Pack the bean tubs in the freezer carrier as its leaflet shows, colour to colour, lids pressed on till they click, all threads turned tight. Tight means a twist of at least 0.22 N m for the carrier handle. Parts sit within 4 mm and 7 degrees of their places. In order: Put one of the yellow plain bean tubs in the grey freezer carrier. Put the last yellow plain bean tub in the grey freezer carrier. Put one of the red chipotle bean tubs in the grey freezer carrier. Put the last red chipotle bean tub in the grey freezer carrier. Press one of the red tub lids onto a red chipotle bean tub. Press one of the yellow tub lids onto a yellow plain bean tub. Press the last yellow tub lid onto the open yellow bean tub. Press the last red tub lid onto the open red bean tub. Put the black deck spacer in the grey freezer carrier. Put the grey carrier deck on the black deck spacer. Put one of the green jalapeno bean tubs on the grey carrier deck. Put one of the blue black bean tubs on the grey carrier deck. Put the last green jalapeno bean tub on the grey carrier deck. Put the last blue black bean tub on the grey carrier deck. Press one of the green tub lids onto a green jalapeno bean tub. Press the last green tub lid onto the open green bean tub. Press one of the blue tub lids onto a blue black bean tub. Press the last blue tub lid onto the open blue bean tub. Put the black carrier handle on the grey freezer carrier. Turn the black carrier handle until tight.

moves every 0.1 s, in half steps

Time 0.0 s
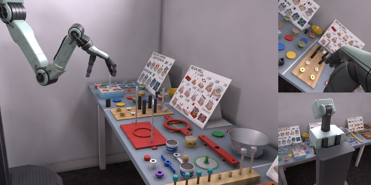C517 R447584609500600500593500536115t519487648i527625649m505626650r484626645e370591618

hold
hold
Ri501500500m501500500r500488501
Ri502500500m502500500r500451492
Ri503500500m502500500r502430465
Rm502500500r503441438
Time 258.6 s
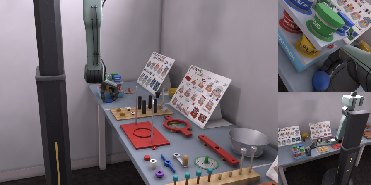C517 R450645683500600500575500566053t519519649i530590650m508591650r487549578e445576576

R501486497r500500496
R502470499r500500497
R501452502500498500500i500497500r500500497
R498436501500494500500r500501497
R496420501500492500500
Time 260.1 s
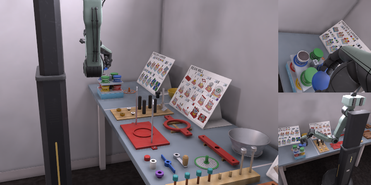C517 R438591696500600500558500581052t519519649i531590650m508591650r487550571e440571594

R465498591501490502500
R485500595501490502500
R502502593503490501500
R508514580503492501500
R509528560502494499500
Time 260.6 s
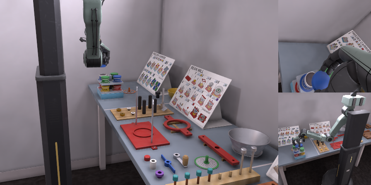C517 R434591719500600499551501586052t521519649i531590650m508591650r487550571e438562613

R506538534504494499500
R503538514504496501500t499505500m499497500
R503524501
R502508499
hold
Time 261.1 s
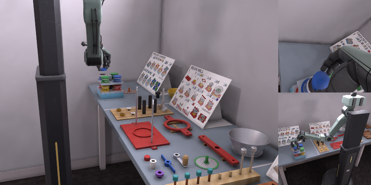C517 R435599726500600500548500588052t520519649i531589650m508591650r487550571e438561614

hold
R500514500
R500528500
R500534500
R500530500
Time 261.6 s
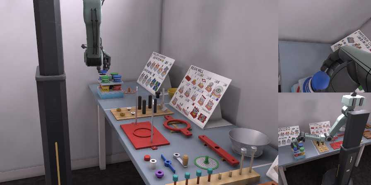C517 R435604726500600500548500588052t520519649i531589650m508591650r487550571e438562614

R500520500
R500512500
R500506500
R500506500
R502508499
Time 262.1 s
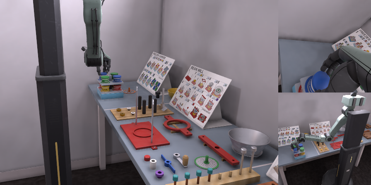C517 R434607726500600500548500588052t520519649i531589650m508591650r487550571e438562613

R502510499
hold
hold
hold
R500490500
R499474498
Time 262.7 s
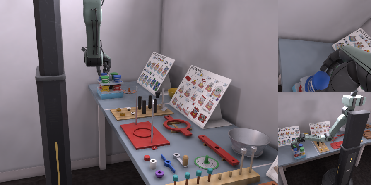C517 R435608726500600500548500588052t520519649i531590650m508591650r487550571e438562613

R500466500
R500466500
R500478500
hold
hold
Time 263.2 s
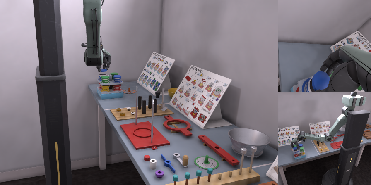C517 R435601726500600500548500588052t520519649i531589650m508591650r487550571e438562614

R500500500
R499500498
R499510498
R502522499
R502526499
